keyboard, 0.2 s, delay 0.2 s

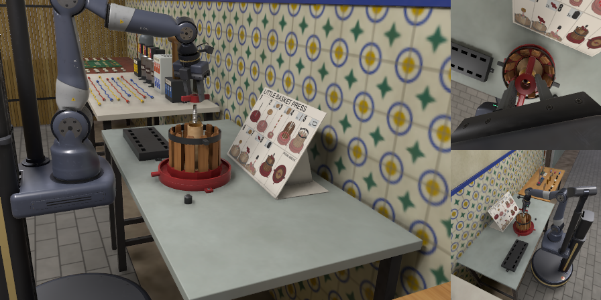R -92 298 1384, 13 97 23, 87 0 -50, 38. Base. Camera 587, 1 33 94, 100 -3 0

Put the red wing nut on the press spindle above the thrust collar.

> a1 f11 w1 x11
